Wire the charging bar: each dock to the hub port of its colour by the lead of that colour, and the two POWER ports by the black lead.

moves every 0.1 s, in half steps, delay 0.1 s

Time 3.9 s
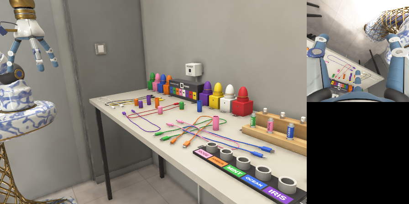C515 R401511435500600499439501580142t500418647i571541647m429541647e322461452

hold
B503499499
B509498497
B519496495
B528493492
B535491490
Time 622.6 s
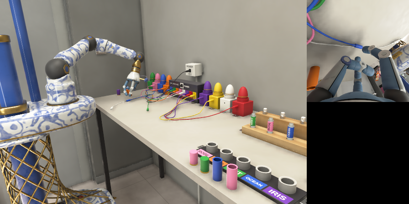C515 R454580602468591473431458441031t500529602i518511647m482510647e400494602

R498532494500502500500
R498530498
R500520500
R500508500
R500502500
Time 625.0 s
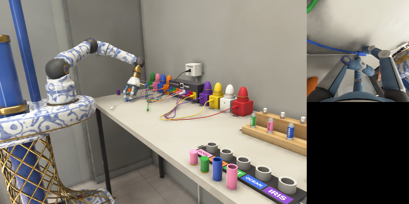C515 R454587601467591473430458443031t500529602i518511647m482510646e401497603

R500502500m500500501
Rm501500501
Ri501500500m501500502
Ri501499500m501500502
hold
R500500500500498500500i499500500m499500501
Ri499500500
R498500500m498500500
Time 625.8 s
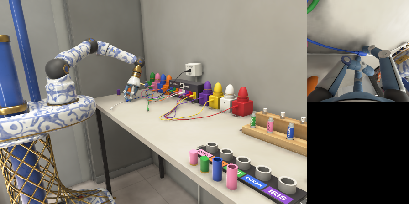C515 R454587601467591473430458442030t500529602i518510647m483511648e401497603

Rm497500499
Rm496500498
hold
Ri491495500m508496500
Ri481490493m518491495
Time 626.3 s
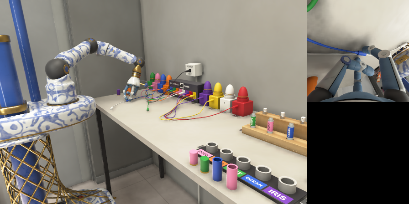C515 R454587601467591473430458442030t500529602i517509647m481510646e401497603

Ri481489491m518491494
R500500500i479487485m517491492
Ri478489483m521492488
Ri478492484
Ri478495486m521496489
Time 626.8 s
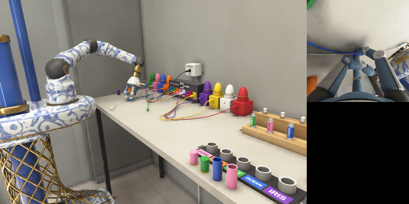C515 R453587601467591473430458442017t500528602i509499643m489501644e401497603

Ri478497486
hold
hold
R502486500
R500472500
R500470500
